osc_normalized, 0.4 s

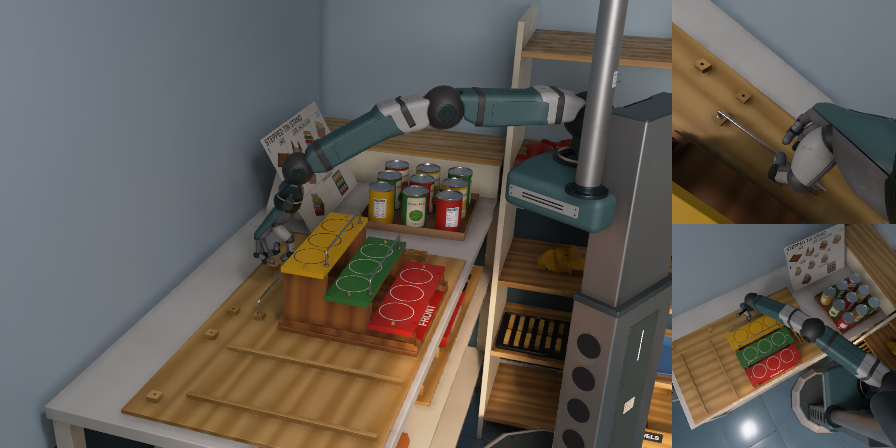R 472 588 92, -38 -6 -92, 80 48 -36, 7, tips 17 31 106, 18 63 108, 6 43 74. Base. Camera -896 1641 969, 68 -61 -41, -67 -75 1

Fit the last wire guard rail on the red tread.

[0.000, 0.001, -0.053, 0.000, 0.000, 0.000, 0.85, 0.000, 0.000, 0.000, 0.000, 0.000, 0.000, 0.000, 0.000, 0.000, 0.000, 0.000, 0.000]
